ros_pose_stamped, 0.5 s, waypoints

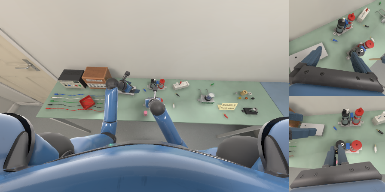R 441 -37 202, 64 11 -76, 16 -99 -1, 13. L 548 92 198, 45 -46 -76, -71 -71 0, 94. Base. Camera 97 1 832, 51 1 -86, 2 -100 0
right_pose: {position: {x: 0.4415, y: -0.0368, z: 0.2024}, orientation: {x: -0.935, y: -0.074, z: -0.346, w: 0.031}}
right_gripper: {position: 0.0127}
left_pose: {position: {x: 0.5481, y: 0.0921, z: 0.1977}, orientation: {x: 0.868, y: -0.360, z: 0.317, w: 0.132}}
left_gripper: {position: 0.0936}
base: {forward: 0.0000, left: 0.0000, turn_left: 0.000}

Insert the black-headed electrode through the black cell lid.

right_pose: {position: {x: 0.4881, y: -0.0290, z: 0.1936}, orientation: {x: -0.934, y: -0.075, z: -0.349, w: 0.026}}
right_gripper: {position: 0.0000}
left_pose: {position: {x: 0.5481, y: 0.0920, z: 0.1977}, orientation: {x: 0.868, y: -0.360, z: 0.317, w: 0.132}}
